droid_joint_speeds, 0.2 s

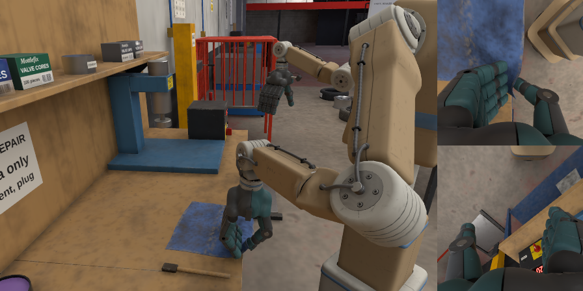R joints 55 15 59 17 -112 -82, 662 -242 228, 0 0 -100, 0 100 0, 156, tips 0 -96 181, 43 93 184, 14 93 184, -14 93 184, -43 93 184. L joints -33 46 127 37 -83 61, 204 429 41, 6 4 -100, -71 -70 -7, 10, tips 0 19 180, 43 -16 183, 14 -16 183, -14 -16 183, -43 -16 183. Torso joints 703. Camera -265 893 596, 72 -58 -38, -63 -78 -1

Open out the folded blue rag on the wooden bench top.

[0.00, 0.00, -0.01, 0.00, 0.00, 0.00, 0.00, 0.000, 0.000, 0.000, 0.000, 0.000, 0.000, 0.000, 0.000, 0.000, 0.000, 0.000, 0.000, 0.000, 0.000, 0.000, 0.01, 0.47, 0.17, 0.35, 0.04, 0.34, 0.79, 0.000, 0.057, 0.000, 0.000, -0.055, 0.000, 0.000, -0.055, 0.000, 0.000, -0.055, 0.000, 0.000, -0.055, 0.000, 0.000]
